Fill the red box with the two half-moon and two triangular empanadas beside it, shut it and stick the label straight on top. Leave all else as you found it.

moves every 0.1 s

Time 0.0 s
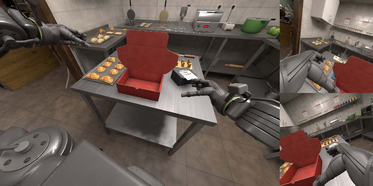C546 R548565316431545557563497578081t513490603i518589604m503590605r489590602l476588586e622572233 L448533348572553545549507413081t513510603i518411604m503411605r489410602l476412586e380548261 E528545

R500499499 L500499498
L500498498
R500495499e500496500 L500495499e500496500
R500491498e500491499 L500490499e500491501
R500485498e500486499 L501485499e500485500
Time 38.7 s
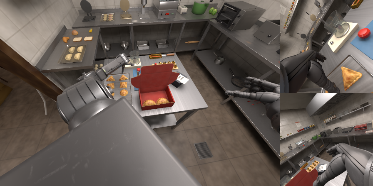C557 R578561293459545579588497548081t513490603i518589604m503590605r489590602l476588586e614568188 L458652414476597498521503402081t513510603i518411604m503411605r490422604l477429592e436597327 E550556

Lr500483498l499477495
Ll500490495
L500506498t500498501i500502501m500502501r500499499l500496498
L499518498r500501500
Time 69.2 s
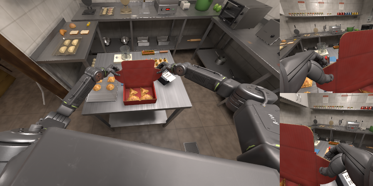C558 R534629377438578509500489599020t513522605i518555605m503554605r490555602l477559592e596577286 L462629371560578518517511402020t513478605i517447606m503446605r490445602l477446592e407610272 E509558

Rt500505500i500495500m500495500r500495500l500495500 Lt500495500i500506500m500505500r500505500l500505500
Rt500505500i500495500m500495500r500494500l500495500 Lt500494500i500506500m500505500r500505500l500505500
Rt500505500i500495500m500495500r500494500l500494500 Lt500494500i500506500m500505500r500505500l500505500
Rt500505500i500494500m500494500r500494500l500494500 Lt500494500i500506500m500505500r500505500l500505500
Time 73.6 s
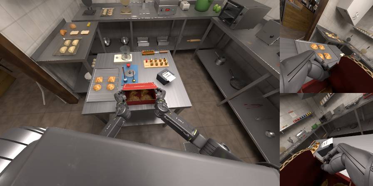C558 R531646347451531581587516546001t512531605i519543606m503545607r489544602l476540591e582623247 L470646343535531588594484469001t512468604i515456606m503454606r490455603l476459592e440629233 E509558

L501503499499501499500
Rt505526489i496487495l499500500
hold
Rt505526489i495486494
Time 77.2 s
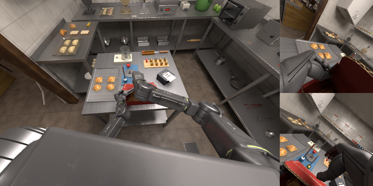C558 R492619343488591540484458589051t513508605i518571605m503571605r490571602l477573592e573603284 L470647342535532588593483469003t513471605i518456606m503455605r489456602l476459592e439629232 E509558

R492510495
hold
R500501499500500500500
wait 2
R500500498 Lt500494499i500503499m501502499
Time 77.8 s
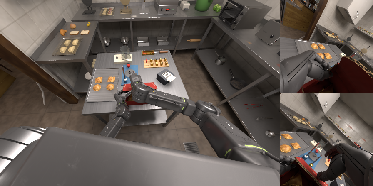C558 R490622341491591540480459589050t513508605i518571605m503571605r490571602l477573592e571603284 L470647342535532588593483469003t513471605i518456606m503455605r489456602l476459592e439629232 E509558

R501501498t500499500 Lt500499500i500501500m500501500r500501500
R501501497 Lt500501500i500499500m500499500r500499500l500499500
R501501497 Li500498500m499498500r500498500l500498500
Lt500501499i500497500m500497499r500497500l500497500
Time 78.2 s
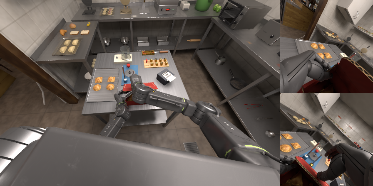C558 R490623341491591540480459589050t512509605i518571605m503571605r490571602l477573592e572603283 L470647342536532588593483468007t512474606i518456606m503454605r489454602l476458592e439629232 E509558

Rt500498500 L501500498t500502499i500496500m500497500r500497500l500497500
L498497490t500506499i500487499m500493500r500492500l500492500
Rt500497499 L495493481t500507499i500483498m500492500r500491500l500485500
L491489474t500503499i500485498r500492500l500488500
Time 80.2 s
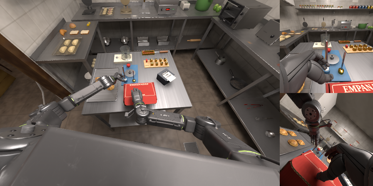C558 R491643328488585552481447583051t513507605i518571605m503571605r490571602l477573592e575614270 L470649374559578521531503405021t512478605i518444606m503444605r489443602l477442592e404602281 E509558

R502524491505500501500t500498499e499507490 L543522539494524515500
R502524492505500501500e498508489 L539524526496518511500
R501524493505500501500t500498499e497508490 L533526512497512508500
R501524494506500501500e496507491 L529528500498507505500
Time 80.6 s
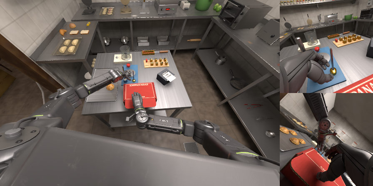C558 R491651326487581557482442579051t513508604i518571605m503571605r490571602l477573592e574616266 L481658382551586506511500401021t512478605i518444606m503444605r489443602l477442592e417598297 E509558

R501523496506500501500 L524527494499504503500
R500521498 L516519494500502502500
R500518501
R500515504 L503503498
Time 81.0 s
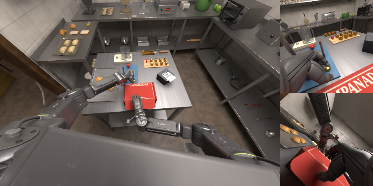C558 R491657326487579560483438577049t512509604i518571605m503571605r490571602l477573592e573618264 L486664381550587504508500400021t512478605i518444606m503444605r489443602l477442592e424601299 E509558

R500514506t500495501 L501501499
hold
R501504503t500494501
R501492500499501500500t501493501
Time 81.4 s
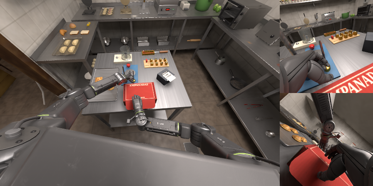C558 R491660327487579560482439577049t512510605i518571605m503571605r490571602l477573592e572619264 L486664381550587504508500400021t512478605i518444606m503444605r489443602l477442592e425601299 E509558

R501480497497501500500t501493500
R501470491494502499500t501493500e507495505
R501465483491503498500e506499498
R502467470487505498500t500501500e500509482
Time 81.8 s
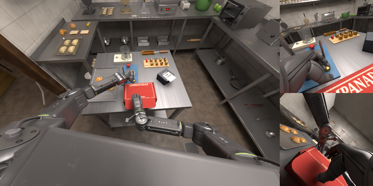C558 R491651323489584554484445582055t513503605i518571605m503571605r490571602l477573592e574618264 L486665381550587504508500400021t512478605i518444606m503444605r489443602l477442592e424601298 E509558

R502475458484506497500t499504500e492520464
R502489451484506497500e486525451
R501502450486506498500e483524445
R501513451488506498500e482521441
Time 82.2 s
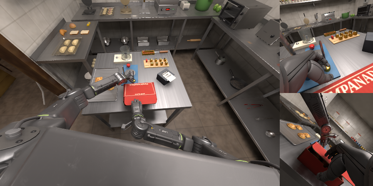C558 R492647310494592540488460591052t512507605i518571605m503571605r490571602l477573592e570625250 L486664381550587504508500400021t512478605i518444606m503444605r489443602l477442592e424601298 E509558

R500517454490506499500e482516443
R500514467493504499500e487510459
Re493505478
R501503494
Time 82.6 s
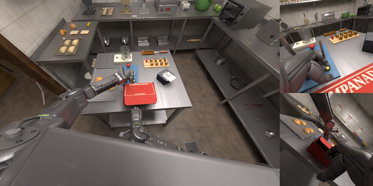C558 R492652298497595531492469595052t512507605i518571605m503571605r490571602l477573592e566629236 L486664381550587504508500400021t512478605i518444606m503444605r489443602l477442592e425601299 E509558

hold
hold
hold
hold
hold
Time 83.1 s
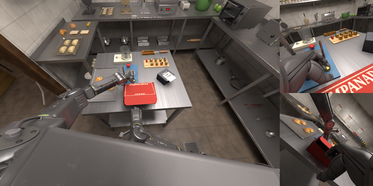C558 R492652297497595531492469595052t512507605i518571605m503571605r490571602l477573592e566629235 L486664381550587504508500400021t512478605i518444606m503444605r489443602l477442592e425601298 E509558

R501500499
hold
hold
L501499499
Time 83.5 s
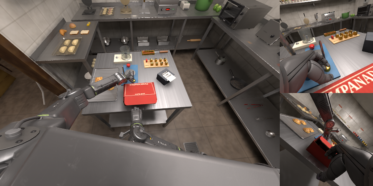C558 R492652297497595531492469595052t512507605i518571605m503571605r490571602l477573592e566629235 L486664381550587504508500400021t512478605i518444606m503444605r489443602l477442592e425601298 E509558

R500502502499500500500
R500505509497500500500e491501498
R499507515496500500500e487502497
R499505517e486502496
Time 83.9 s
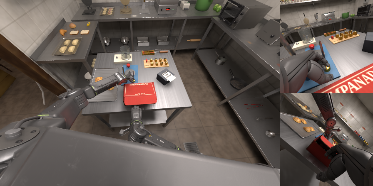C558 R492654301498596528492472596052t512507605i518571605m503571605r490571602l477573592e564629234 L486664381550587504508500400021t512478605i518444606m503444605r489443602l477442592e425601299 E509558

R499504514e489501498
R500503511e491501497
R500506508e493501498
R501506507
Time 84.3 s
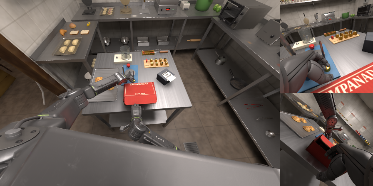C558 R491655305497596528492472596051t512507605i518571605m503570605r490571602l477573592e561630233 L486664381550587504508500400021t512478605i518444606m503444605r489443602l477442592e425601299 E509558

R500507508
R500507511m501502501
R500506513
R500506515m501505501 Lt500505500
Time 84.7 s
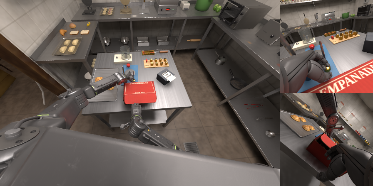C558 R491658308498596528492472596049t512507605i518571605m503567605r490571602l477573592e560630235 L486664382550587504508500400015t513472604i518444606m503444605r489443602l477442592e425601299 E509558

R499505517 Lt500508501
R499505518m500508500 Lt500511501
R499503520m500509500 Lt500513502
R499502521m500510500 Lt499515502
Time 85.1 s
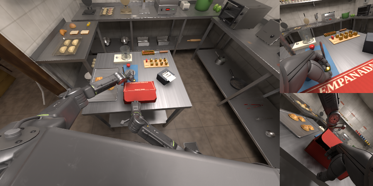C558 R491659314497596528492472596051t512507605i518571605m504569606r490571602l477573592e558630238 L486664382550587504508500400015t514471603i518444606m503444605r489443602l477442592e425600299 E509558

R499501522 Lt499515502
R499500523 Lt499516502
R499499519m500505499 Lt498515502
Rm500504499 Lt498514502
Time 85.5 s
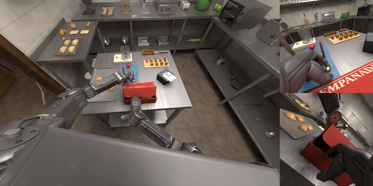C558 R490660321498596528492472596053t512507605i518571605m503574605r490571602l477573592e556629242 L486664382550587504508500400022t513478605i518444606m503444605r489443602l477442592e425600299 E509558

R501495498m500503499
R502488483m500501500
R503479473e508501489
R503471468m500500501 Lt498507500
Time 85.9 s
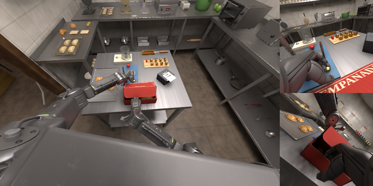C558 R491655316497596528492472596053t512507605i518571605m503575605r490571602l477573592e557629240 L486664381550587504508500400026t513482606i518444606m503444605r489443602l477442592e425600299 E509558

R503465471502500500500m500499500e503502484 Lt498505499
R502461474505500500500e494504474 Lt499503499
R502467481507500500500m500498500e491503473 Lt499501499
R501478488m500498500e492502480 Lt499500500
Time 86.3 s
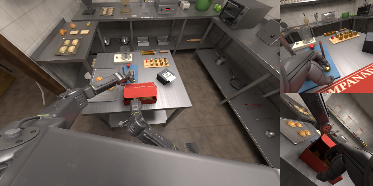C558 R491644309497594533492467594052t512507605i518571605m503573605r490571602l477573592e556630233 L486664381550587504508500400027t513483604i518444606m503444605r489443602l477442592e425601299 E509558

Rm500498500 Lt499499500
Lt499499500
Rm500499500 Lt499499500
Lt499498500
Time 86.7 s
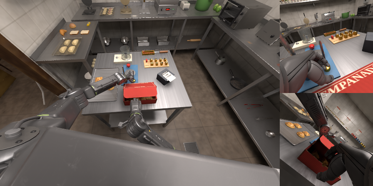C558 R491642308497594534492466594052t512507605i518571605m503572605r490571602l477573592e555630231 L486664381550587504508500400025t512481605i518444606m503444605r489443602l477442592e425601299 E509558

R501497499
R501482499502500500500e493500498 Lt500498500
R501465502504499500500 Lt501498500
R501454507506499501500
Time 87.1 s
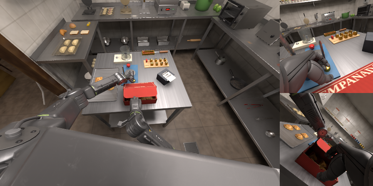C558 R491636309497593536492463593051t512507605i518571605m503571605r490571602l477573592e554630231 L486664381550587504508500400022t512479605i518444606m503444605r489443602l477442592e425601299 E509558

R502453514508498501500
R502465528510497501500
R502480541511496501500
R502494549510496501500
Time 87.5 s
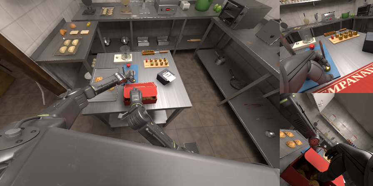C558 R491625319495589546489454588051t512507605i518571605m503571605r490571602l477573592e552630238 L486664381550587504508500400022t513478605i518444606m503444605r489443602l477442592e425601299 E509558

R501503548509496502500e510494530
R501511537507497501500
R501518524505498501500
R501525511505499501500
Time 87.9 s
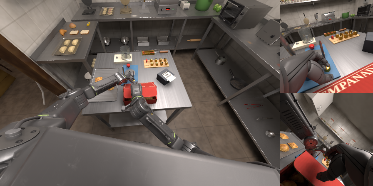C558 R491629332492585552487447584051t512507605i518571605m503571605r490571602l477573592e555628245 L486665381550587504508500400022t513478605i518444606m503444605r489443602l477442592e425601298 E509558

R501529504506500501500
R501530501506500501500
R501528502506499501500
R500525504506499501500
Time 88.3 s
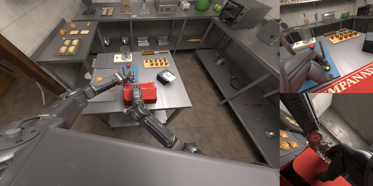C558 R491638333491581558487442580052t512506605i518571605m503571605r490571602l477573592e556629242 L486665381550587504508500400022t513478605i518444606m503444605r489443602l477442592e425601299 E509558

R500522507505500501500t501501500
R500517511
R500512514502500501500t501503500
R500507516
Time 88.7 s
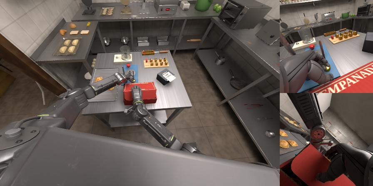C558 R491644337490579560488439578054t513505605i518571605m503571605r490571602l477573592e555629242 L486665381550587504508500400020t513477604i518444606m503444605r489443602l477442592e425601299 E509558

R499505515e498497514
R500508509t500505500
R500513502
R501519496t500506500 Lt499503500
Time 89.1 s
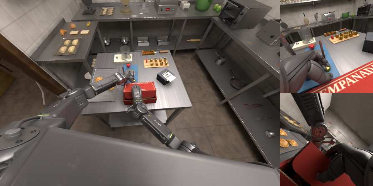C558 R490647340490579561488439578053t513505604i518571605m503571605r490571602l477573592e554628244 L486665381550587504508500400019t513475604i518444606m503444605r489443602l477442592e425601299 E509558

R501521493t500506500
R501517493 Lt499504501
Rt500505500 Lt499505501
hold
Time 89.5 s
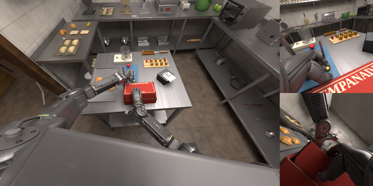C558 R490652338490579561488439578050t512508604i518571605m503571605r490571602l477573592e554629242 L486664381550587504508500400020t513476604i518444606m503444605r489443602l477442592e425601299 E509558

Lt500505501
R501500500
Lt500506500
R501501499496500499500t500503500
R502503498488500498500
R501504497480500497500t500502500 Lt499506501
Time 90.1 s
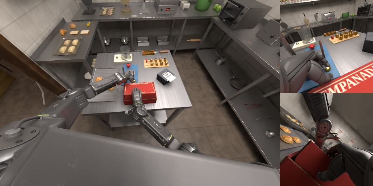C558 R491653338491582557487442581050t513509604i518571605m503571605r490571602l477573592e554629242 L486665381550587504508500400020t513476604i518444606m503444605r489443602l477442592e425601299 E509558

R501506496477500496500 Lt499506501
R500508494477500496500 Lt499506501
R500510494480499497500t500499500
R500511494484499498500t500498500m500499500
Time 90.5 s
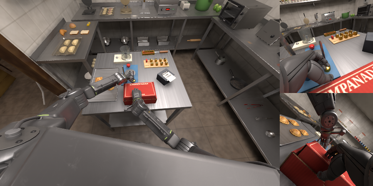C558 R491656336495594535485465592049t513510604i518572605m503572605r490571602l477573592e553628247 L486665381550587504508500400023t512479605i518444606m503444605r489443602l477442592e425601298 E509558

R501512495488500498500i500499500
R501512496t500498500m500498500e499498508
R501511497496500499500 Lt500502500
R501509498m500497500 Lt500501500
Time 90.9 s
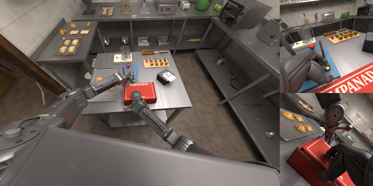C558 R491660334496597525485475596052t513508604i518571605m503573605r490571602l477573592e552627250 L486664381550587504508500400024t512480605i518444606m503444605r489443602l477442592e425601298 E509558

R501508498
R501506499m501496500 Lt501500500
Lt500499500
Rm501495500
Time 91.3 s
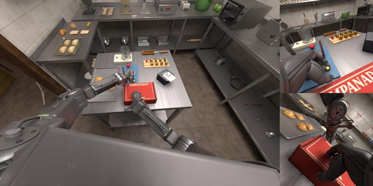C558 R491662334496597524485476596052t513508604i518571605m503573605r490571602l477573592e552627250 L486664381550587504508500400023t513480605i518444606m503444605r489443602l477442592e425601298 E509558

Lt500499500
Lt500499500
Rm500495500 Lt500499500
R501500498 L500497499t500499500
R501495497m500495500 L499485501
R501490496m500495500 L496471502
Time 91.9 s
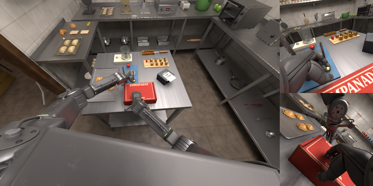C558 R491661334496597524485476596050t513508604i518571605m504569605r490571602l477573592e552627250 L486662381550587504508500400022t513478605i518444606m503444605r489443602l477442592e424601298 E509558

R503483495501500501500m500496500 L494460502501501500500e480481505
R505480493504501501500m500502500 L490457499502504500500
R511478489508502501500m500503500 L482462490504510502500
R517478485512503501500 L473469480507517504500
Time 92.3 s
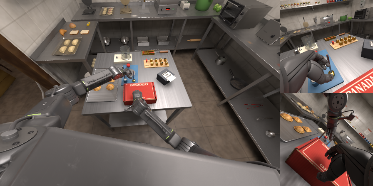C558 R493655332496596529486471595050t512508604i518571605m504570605r490571602l477573592e554628247 L481649381549587504502503400022t513478605i518444606m503444605r489443602l477442592e416594299 E509558

R521477481515503502500m500502500 L467475473509522505500
R523477479516504502500 L464479469511525505500
R523477479517504502500 L464481468511526505500
R522479480516504502500 L466483469510525504500
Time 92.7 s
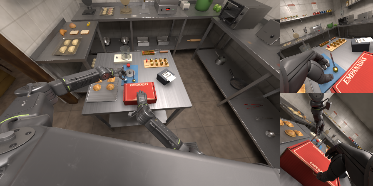C558 R500647326495589546491454588051t512508604i518571605m504571605r490571602l477573592e561629238 L469642371544590502474514405022t513478605i518444606m503444605r489443602l477442592e401584294 E509558

R516485486512502501500 L475488478507517503500
L487493488504509501500
hold
hold
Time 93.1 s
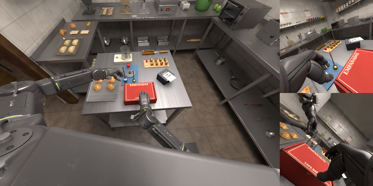C558 R503644324495585553492447584051t512508604i518571605m504571605r490571602l477573592e565630232 L464640367543590501463519409022t513478605i518444606m503444605r489443602l477442592e395578291 E509558

hold
hold
hold
hold
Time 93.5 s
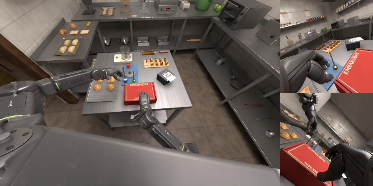C558 R503644324495585553492447584051t512508604i518571605m504571605r490571602l477573592e565630232 L464640367543590501463518409022t513478605i518444606m503444605r489443602l477442592e395578291 E509558

L501499497
hold
hold
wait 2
Rt500498500i500503500m500501500r500499500
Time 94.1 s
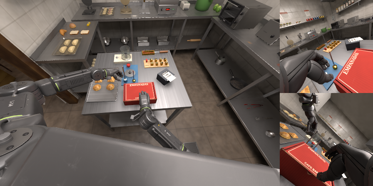C558 R503644324495585553492447584051t512508604i518571605m504571605r490571602l477573592e565630232 L464640367543590501463518409022t513478605i518444606m503444605r489443602l477442592e394578290 E509558

Rt500493501i501509501m500506501r500487496l500494501
Rt500486500i502512500m501512500r501468481l503475496 L502499499
Rt500485499i502514499m502516500r501465464l506460478
Rt500489498i501510498m502513499r501477462l504468464
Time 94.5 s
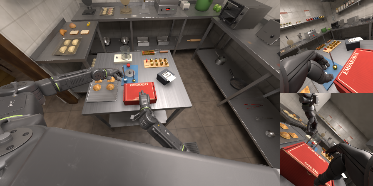C558 R503644324495585553492447584075t512495605i519583606m504582606r491541584l480547587e565630232 L465640367543590501463518409022t513478605i518444606m503444605r489443602l477442592e395578290 E509558

Rr501493473l502485467
Rr501499490l500499480
Rm500501500l500500491
Rr500500498l500500496
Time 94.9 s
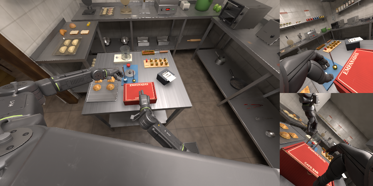C558 R503644324495585553492447584081t512490603i520589604m506590605r492533559l482533552e565630232 L465640367543590501463518409022t513478605i518444606m503444605r489443602l477442592e395578290 E509558

Rr500500497l500500498
Rr500500498
R505499499t500508501i500494501m500497500r500500499 L500497498501501501500
R523494504501496501500t500513501i500489501m500491500e528494506 L498489494503505502500
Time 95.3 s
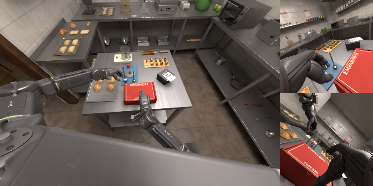C558 R504644324495585553492447584081t512494604i520585605m506588605r492533556l482533551e565630232 L464640367542591501462519409022t513478605i518444606m503444605r489443602l477442592e395578290 E509558

R544488510503491502500t500516501i500486501m500488500e554486509 L495481491505510502500
R560482515504487502500t500514500i500488500m500488500e573477512 L493474488506514503500
R566480517505486502500t500512500i500489500m500488500e579468511 L492471487507516503500
R567479518505485502500t500507500i500495500m500488500 L492470486507516503500
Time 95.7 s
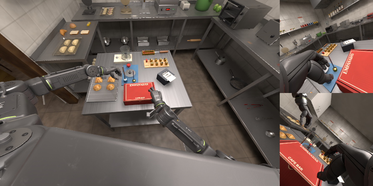C558 R522639330486582555482443580048t512511604i520570605m506573605r492533556l482533551e585624235 L462632364539592501448523418022t513478605i518444606m503444605r489443602l477442592e391575288 E509558

R567479518505485503500t500504500i500496500m500495500 L491470486507516503500
R566479518505485503500i500496500m500495500 L490470487507516503500
R565479520505486503500t500505500i500497500m500499500r500500499l501500499 L490470487507517503500
R563477524505485502500t501518497i500492499m500492498r500500498l501500498 L491471487507517503500
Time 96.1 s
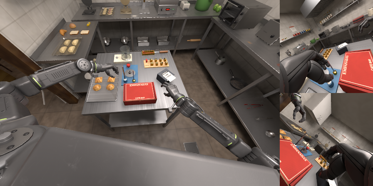C558 R543632337474579556470438573039t512515604i520566605m506567605r492533556l482533550e608608237 L458622360536593502433527431022t513478605i518444606m503444605r489443602l477442592e387572283 E509558

R560475529504485502500t500503500i500498500m500498500r500500499l501500500 L491471487507516503500
R556473535505485503500t500495500i500501500 L491471487507516503500
R552471540505485503500r500500501l500500501 L490471487507516503500
R546469545505485503500 L490471487507516504500
